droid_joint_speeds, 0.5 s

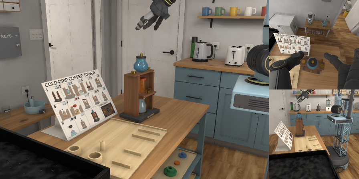R joints -28 -6 -24 122 -18 17 108, 687 18 1328, 72 -1 -69, 0 -100 1, 65, tips 0 -45 176, 30 125 157, 0 43 178, -30 122 159. Torso joints 550. Camera 105 1268 1358, 43 -86 -28, -89 -45 1

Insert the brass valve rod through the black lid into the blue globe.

done
